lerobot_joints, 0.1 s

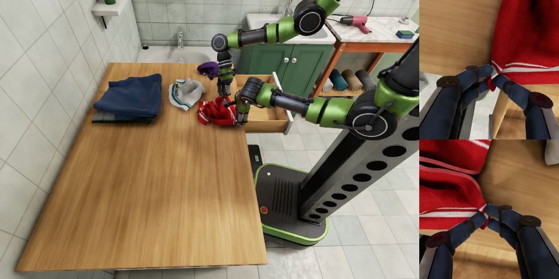R joints -5 22 50 32 -95 52, 528 -122 875, 1 0 -100, 63 -78 1, 0, tips 0 -13 145, 12 3 146, -12 3 147. L joints -22 -6 85 33 -53 123, 418 34 874, 0 0 -100, 42 -91 0, 0, tips 0 13 144, 12 -3 146, -12 -3 146. Torso joints 833. Base. Camera 380 705 1564, 15 -60 -78, -96 -28 3
{"right_j1.pos": -5.3, "right_j2.pos": 22.1, "right_j3.pos": 50.0, "right_j4.pos": 32.2, "right_j5.pos": -95.3, "right_j6.pos": 52.3, "right_grip.pos": 0, "right_thumb_x.pos": 0.0, "right_thumb_y.pos": -13.1, "right_thumb_z.pos": 145.0, "right_index_x.pos": 11.5, "right_index_y.pos": 2.9, "right_index_z.pos": 146.2, "right_middle_x.pos": -11.5, "right_middle_y.pos": 3.1, "right_middle_z.pos": 147.0, "left_j1.pos": -21.9, "left_j2.pos": -5.8, "left_j3.pos": 85.3, "left_j4.pos": 33.3, "left_j5.pos": -52.9, "left_j6.pos": 122.9, "left_grip.pos": 0, "left_thumb_x.pos": 0.0, "left_thumb_y.pos": 12.6, "left_thumb_z.pos": 144.4, "left_index_x.pos": 11.5, "left_index_y.pos": -3.4, "left_index_z.pos": 146.2, "left_middle_x.pos": -11.5, "left_middle_y.pos": -2.7, "left_middle_z.pos": 146.4, "t1.pos": 832.8, "forward.pos": 0.0, "left.pos": 0.0, "turn_left.pos": 0.0}

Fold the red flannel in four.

{"right_j1.pos": -5.2, "right_j2.pos": 18.2, "right_j3.pos": 59.2, "right_j4.pos": 34.5, "right_j5.pos": -96.6, "right_j6.pos": 59.2, "right_grip.pos": 0, "right_thumb_x.pos": 0.0, "right_thumb_y.pos": 10.4, "right_thumb_z.pos": 133.1, "right_index_x.pos": 11.5, "right_index_y.pos": -14.4, "right_index_z.pos": 136.7, "right_middle_x.pos": -11.5, "right_middle_y.pos": -16.8, "right_middle_z.pos": 136.2, "left_j1.pos": -20.5, "left_j2.pos": -6.5, "left_j3.pos": 89.0, "left_j4.pos": 32.5, "left_j5.pos": -56.1, "left_j6.pos": 123.8, "left_grip.pos": 0, "left_thumb_x.pos": 0.0, "left_thumb_y.pos": -9.4, "left_thumb_z.pos": 133.2, "left_index_x.pos": 11.5, "left_index_y.pos": 14.2, "left_index_z.pos": 137.0, "left_middle_x.pos": -11.5, "left_middle_y.pos": 14.6, "left_middle_z.pos": 137.1, "t1.pos": 832.9, "forward.pos": -0.2, "left.pos": -0.1, "turn_left.pos": 0.0}
